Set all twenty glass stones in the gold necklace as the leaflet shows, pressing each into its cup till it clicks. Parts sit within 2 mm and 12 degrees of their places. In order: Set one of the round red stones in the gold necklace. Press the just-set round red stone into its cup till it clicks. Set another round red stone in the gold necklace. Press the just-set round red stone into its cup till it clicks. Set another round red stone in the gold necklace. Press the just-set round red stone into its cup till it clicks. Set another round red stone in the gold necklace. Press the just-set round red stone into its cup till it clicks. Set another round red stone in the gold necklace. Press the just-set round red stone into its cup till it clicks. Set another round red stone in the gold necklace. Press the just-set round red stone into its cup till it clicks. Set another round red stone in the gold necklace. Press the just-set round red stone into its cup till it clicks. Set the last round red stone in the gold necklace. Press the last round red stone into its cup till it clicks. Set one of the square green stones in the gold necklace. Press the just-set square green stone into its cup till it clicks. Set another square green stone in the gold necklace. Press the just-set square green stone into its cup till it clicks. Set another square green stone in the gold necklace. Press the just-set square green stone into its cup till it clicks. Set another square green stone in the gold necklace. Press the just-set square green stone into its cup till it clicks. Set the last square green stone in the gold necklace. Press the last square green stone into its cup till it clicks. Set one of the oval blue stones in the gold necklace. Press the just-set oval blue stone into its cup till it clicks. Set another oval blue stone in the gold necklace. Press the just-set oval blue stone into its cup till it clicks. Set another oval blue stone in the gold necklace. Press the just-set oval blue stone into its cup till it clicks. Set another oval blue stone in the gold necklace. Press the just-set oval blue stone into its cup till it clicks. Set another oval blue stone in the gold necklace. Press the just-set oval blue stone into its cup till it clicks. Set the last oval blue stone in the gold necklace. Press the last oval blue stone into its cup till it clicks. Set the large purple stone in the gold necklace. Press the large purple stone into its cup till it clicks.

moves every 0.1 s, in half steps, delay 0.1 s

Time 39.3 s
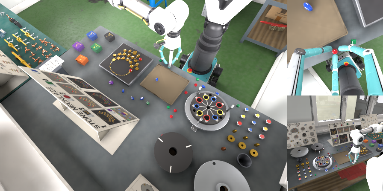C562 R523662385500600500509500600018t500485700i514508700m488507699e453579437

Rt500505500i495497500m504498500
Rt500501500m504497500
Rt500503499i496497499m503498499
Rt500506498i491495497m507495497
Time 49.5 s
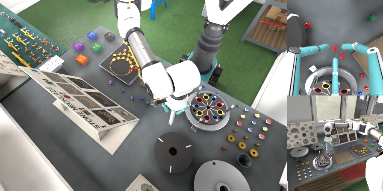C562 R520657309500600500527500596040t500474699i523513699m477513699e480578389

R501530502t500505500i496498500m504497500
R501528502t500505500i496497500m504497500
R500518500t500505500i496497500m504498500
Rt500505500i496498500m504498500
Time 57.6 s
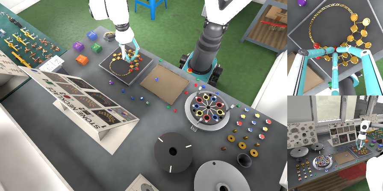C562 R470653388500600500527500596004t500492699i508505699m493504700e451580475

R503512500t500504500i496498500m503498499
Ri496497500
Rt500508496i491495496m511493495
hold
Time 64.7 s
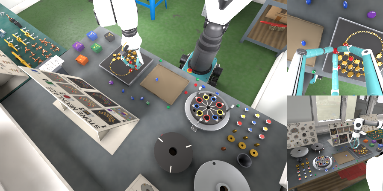C562 R477647374500600499437501577012t500488699i511507699m490506699e450576456

R417510609
R422514600
R438518581
R455520561
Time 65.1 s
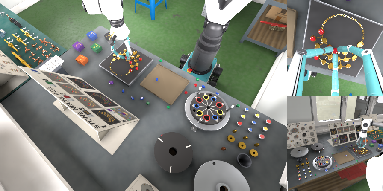C562 R464649391501600500437501577012t500488699i511507699m490506699e452580477

R476516535
hold
R499502506
hold
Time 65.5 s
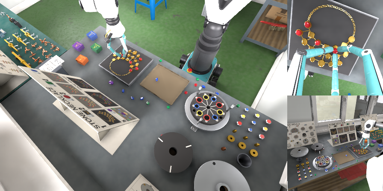C562 R459652397500600500437500577012t500488699i511507699m490506699e453581485

hold
R502508499
R502518499
R502522499i497498499m504498498
R503520500
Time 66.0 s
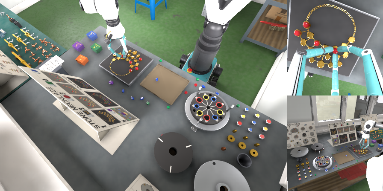C562 R459654397500600500437500577012t500488699i511507699m490506699e453582485

R503512500498500501500
hold
hold
hold
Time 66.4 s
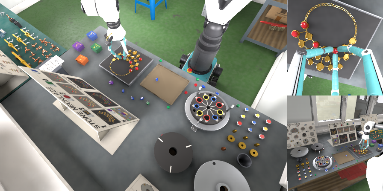C562 R459656397500600500437500577012t500488699i511507699m490506699e453582486

hold
Rt500501500i498499500m502499500
Rt500501500i500500501m501500500
Rt500499500i501500500m499500500
Rt500498500i501501500m499501500
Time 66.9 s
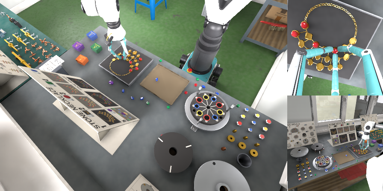C562 R459656397500600500437500577013t500487699i512507700m490506699e454582486

Rt500497499i502501499m498501499
Rt500498500m498501500
Rm498501500
hold
R502490499
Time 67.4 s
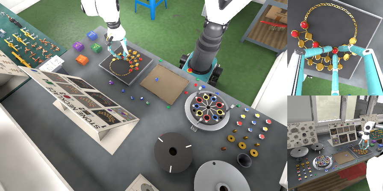C562 R459656397500600500437500577018t500484699i513508699m487508699e454582486

R502478499
R502472499
Rt500499500m499500500
hold
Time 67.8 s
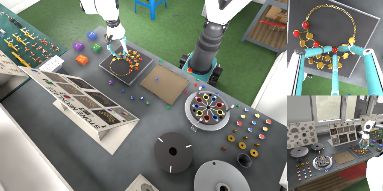C562 R459653396500600500437500577019t500484699i514508699m487508699e453582486

hold
Rm499501500
R503496500
hold
Rt500505500i497498500m504498500
hold
R503498500t500505500i497498500
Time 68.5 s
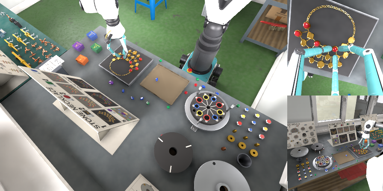C562 R459653396500600500437500577019t500484699i513508699m486508699e453582485

Rt500505500i497498500m504498500
R503500500t500505500i497498500m503498500
Rt500505500i497498500m503498500
R503504500t500505500i497498500m503498500
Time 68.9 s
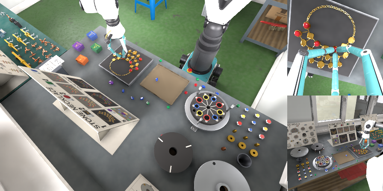C562 R459653396500600500437500577006t500492699i509505699m491505699e453582485

R503510500t500504500i497498500m503498500
R503512500i496498500m504498500
Ri496498500m504497500
Rt500501500i499499500m501499500
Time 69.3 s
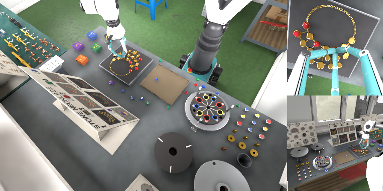C562 R459654396500600500437500577000t500496700i506504700m494504700e453582485

Rt500508497i491494496m509494496
hold
hold
R512492496501498502500
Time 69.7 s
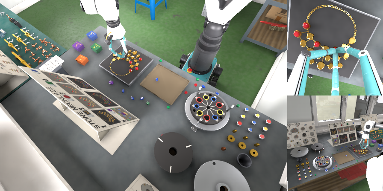C562 R459654396500600500437500577000t500497699i505504700m494504700e453582485

R524478489501496502500t500502498i496497497m504496497
R554468475500492500500t500493500i504501499m496501499
R583460461500490500500t500487500i509504500m491504500e488482447
R606462449500488500500t500488501i509505501m491505501e485480426
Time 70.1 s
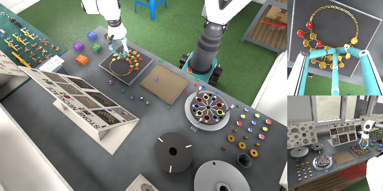C562 R462652395500600500435500576000t500494699i506504699m494504699e453582483

R622468439500488500500e485476409
R630476436500488500500e487480398
R635482437500488500500e491478387
R637488436500488500500e497480378
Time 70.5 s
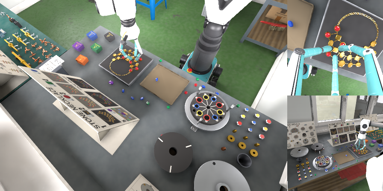C562 R479647386499600500431500572022t500483700i515508699m485508700e451578470

R637490436500488500500e503482370
R637494436499486498500e513484366
R637498436499486498500
R637500436499486498500
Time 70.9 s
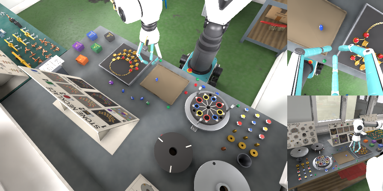C562 R500646376499600500426499567022t500482700i515508699m485509700e451574449

R637502436499488498500
R637506436499488498500e546494361
R637510436500488500500e555494362
R635516437500488500500e564496365
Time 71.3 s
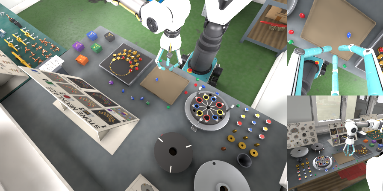C562 R521646366499600500421500562022t500482700i515508699m485509700e457573426

R632520437500488500500
R626528441499488498500
R614534445499488498500
R589540459499488498500
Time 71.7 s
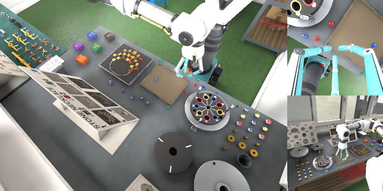C562 R542650356499600501417499556022t500482700i515508699m485509700e468572404

R563542471499490498500
R536530485
hold
hold
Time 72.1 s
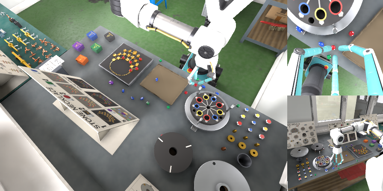C562 R553656350500600501414499552022t500482700i515508699m485509700e476576393

R503500500
hold
hold
R503512500
R503524500
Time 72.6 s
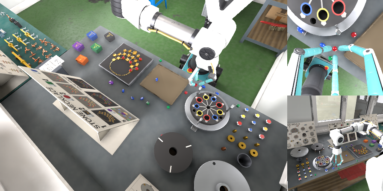C562 R554657350500600500414500551022t500482700i515508699m485509700e477576393

R503530500
R503528500
R503518500
hold
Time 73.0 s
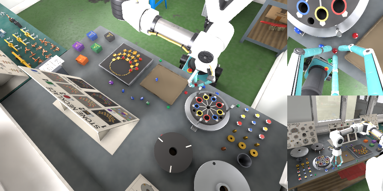C562 R554661350500600500414500551022t500482700i515508699m485509700e477579393

hold
hold
Rt500505500i496498500m504497500
hold
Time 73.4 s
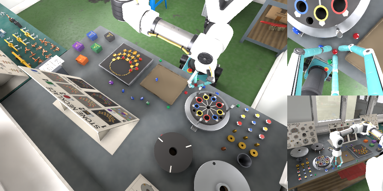C562 R554662350500600500414500551022t500483700i515508699m485509700e477579393

Rt500505500i495498500m505497500
Rt500505500i496498500m505497500
Rt500505500i496497500m505497500
Rt500501500i500499500m506496500
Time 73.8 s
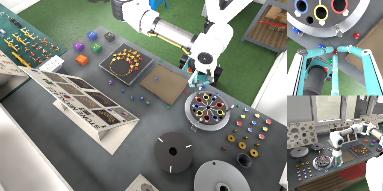C562 R554662350500600500414500551013t500489700i510506700m487508700e477579393

Rt500504499i495497498m506496498
Rt500506497i492495496m509494496
hold
R502500499
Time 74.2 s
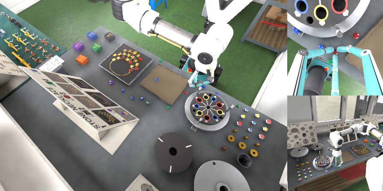C562 R554662350500600500414500551011t500490699i509506699m488507700e477579392

R502498499m508495497
hold
hold
hold
R503498500
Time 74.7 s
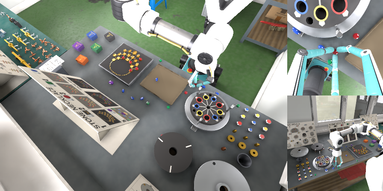C562 R554662350500600500414500551011t500490699i509506699m488507700e477579393

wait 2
R503494500t500505499i494496498m508496498
R504492499i494497498m507497498
R503486498t500504499i495497498
R503484500m506497498
hold
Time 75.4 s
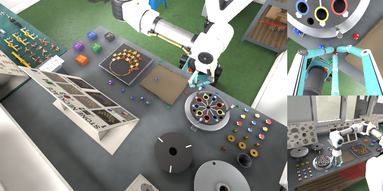C562 R554661350500600500414500551011t500490700i510506699m488507700e477579392

R501492502
hold
Rm505497498
R503498500
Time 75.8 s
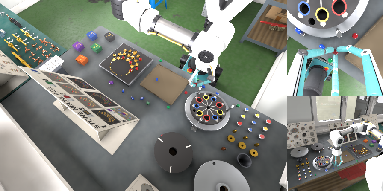C562 R554660350500600500414500551011t500490699i510506699m488507700e477578393

Ri495498499
R501496502
R495484506
R481468514t500503499i495497498
R455456531
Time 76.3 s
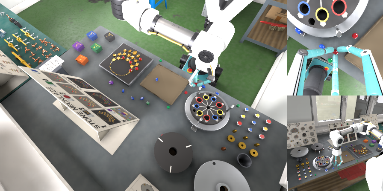C562 R554659350500600500414500551011t500490699i510506700m488507700e477578393

R429452548e440474577
R404456566e426476605
R388462578
R380468584
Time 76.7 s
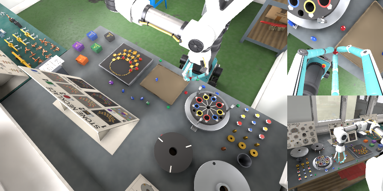C562 R544653356500600500414500551011t500490699i510506700m488507700e469574402

R377474586
R376480585
R374484586e448506665
R374488586
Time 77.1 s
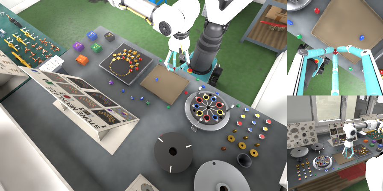C562 R525648369501600499414501551011t500490699i510506700m488507700e456574426

R374490586
R374492586
R374494586
R374498586
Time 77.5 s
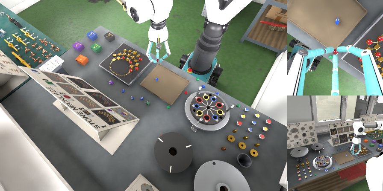C562 R505647382501600499414501551011t500490699i510506700m488507700e450576453

R373500587
R373502587
R374504586
R380508584
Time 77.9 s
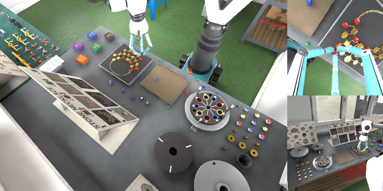C562 R484647395501600500414501551011t500490699i510506700m488507700e452580478

R390514577
R411520561
R435522546
R462516526
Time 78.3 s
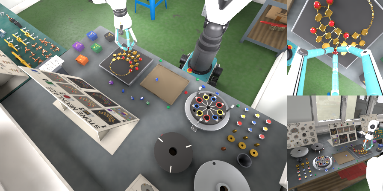C562 R466649407501600500414501551011t500490699i510506700m488507700e457583495

R482508513
hold
hold
hold
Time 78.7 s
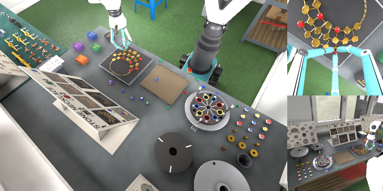C562 R461652410500600500414500551011t500490699i510506700m488507700e458584499

R504508502
R504516502
R504522502
R503520500
R503514500
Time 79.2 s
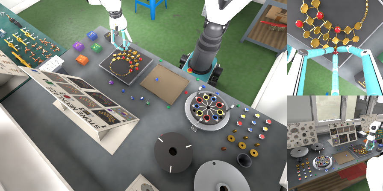C562 R461654411500600500414500551011t500490699i510506700m488507700e459584499

hold
hold
hold
hold
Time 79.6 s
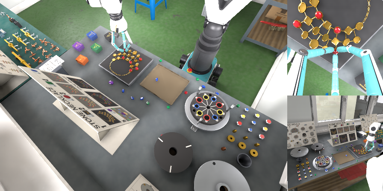C562 R461656410500600500414500551011t500490699i510506700m488507700e459584499

Rt500502499i497499499m502498499
Rt500499500i500500501m500500501
Ri501500500m499501500
Rt500498500i502501500m499501500
Rt500498500i502501499m498501499
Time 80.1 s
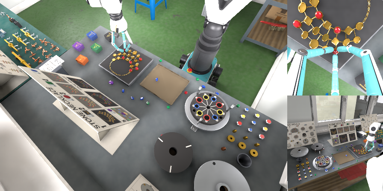C562 R461656410500600500414500551013t500489700i511506700m487508701e459584499

hold
Rt500498500m501500500
Rm502499500
R503490500
R501476502
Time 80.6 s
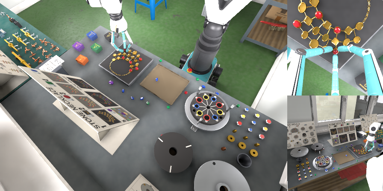C562 R461656410500600500414500551017t500485700i513507699m487508700e459584499

R501472502
R501476502
hold
R503494500
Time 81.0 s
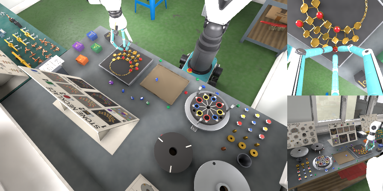C562 R461653411500600500414500551017t500485700i513507699m487508700e459584500

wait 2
Rt500505500i496498500m505497500
R503500500
Rt500505500i496498500m505497500
R503502500t500505500i496497500m505497500
